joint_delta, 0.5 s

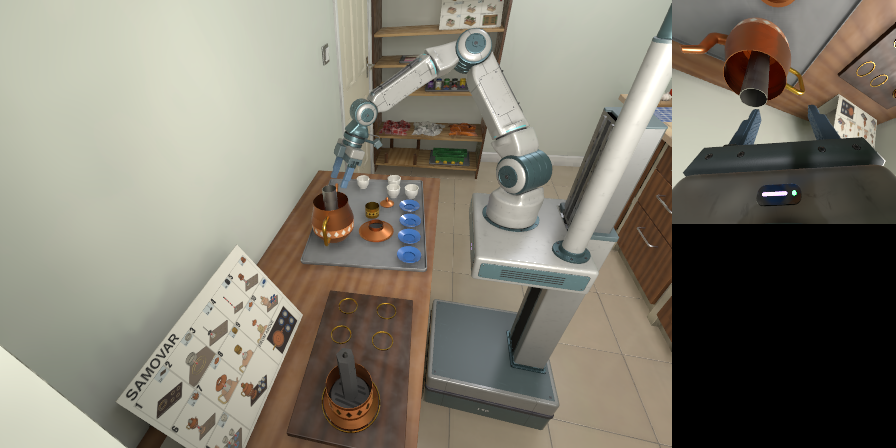R joints 50 39 69 106 -35 39 -9, 606 57 277, 33 29 -90, -64 77 1, 68. Torso joints 565. Camera 304 965 827, 27 -75 -61, -96 -28 -8

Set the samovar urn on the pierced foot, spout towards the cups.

R538589499469480440406500
